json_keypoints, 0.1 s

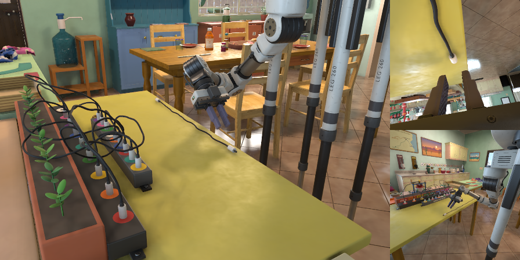R 542 92 69, 0 77 -64, -100 0 0, 23. Base. Camera 1079 862 434, -46 -80 -38, -87 49 1
{"arm": {"points": [541.8, 0.1, 145.8, 563.4, 91.9, 68.6, 520.7, 92.1, 68.7]}, "base": [0.0, 0.0, 0.000]}

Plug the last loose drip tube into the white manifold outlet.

{"arm": {"points": [542.7, 18.0, 131.8, 564.4, 109.7, 54.6, 521.7, 109.9, 54.7]}}
